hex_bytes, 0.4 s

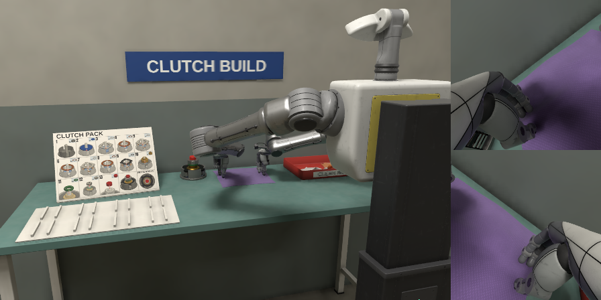R 186 547 1694, 0 100 0, -23 0 97, 26, tips 15 29 135, 25 69 135, 7 73 135, -11 44 70. L -16 548 1649, 0 100 0, 22 0 -97, 19, tips 16 -36 133, 25 -71 135, 7 -70 134, -11 -44 69. Base. Camera 564, 0 25 97, 100 0 0

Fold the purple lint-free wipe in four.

801801804800800800E7B80081C7F98007E08038007E77FB8008017CF7FC802805800800800CE680484681480E7F080380080180A8007FF825800800800
